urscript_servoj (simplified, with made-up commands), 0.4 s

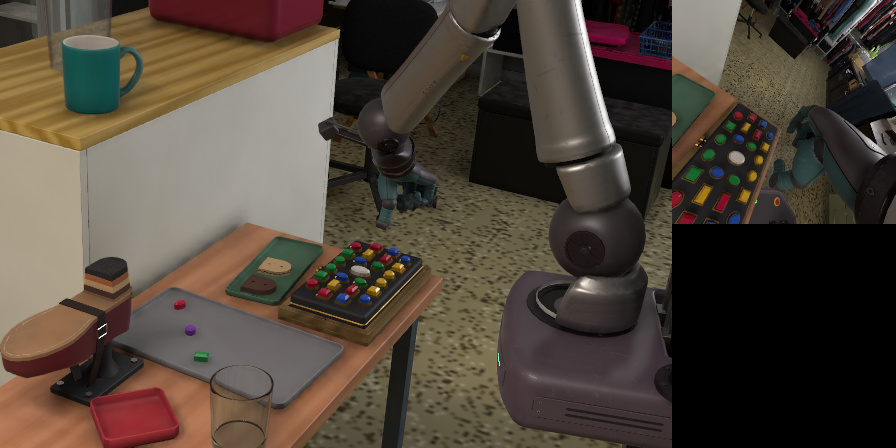R joints 18 23 -15 120 124 -39 -61, 337 -303 923, -1 -4 -100, -27 -96 4, 29, tips 16 16 107, 16 77 107, 7 44 74, -10 40 66, -21 39 59. Torso joints 665. Camera 209 1179 1584, 13 -90 -41, -98 -18 8
servoj([0.3179, 0.4047, -0.2670, 2.0990, 2.1660, -0.6887, -1.0619])
rq_move(177)
set_thumb([0.016, 0.016, 0.107])
set_index([0.016, 0.077, 0.107])
set_middle([0.007, 0.044, 0.074])
set_ring([-0.010, 0.040, 0.066])
set_little([-0.021, 0.039, 0.059])
set_torso([0.665])

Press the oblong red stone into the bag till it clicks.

servoj([0.3044, 0.3027, -0.2155, 2.1356, 2.2564, -0.7595, -1.1289])
set_thumb([0.016, 0.017, 0.107])
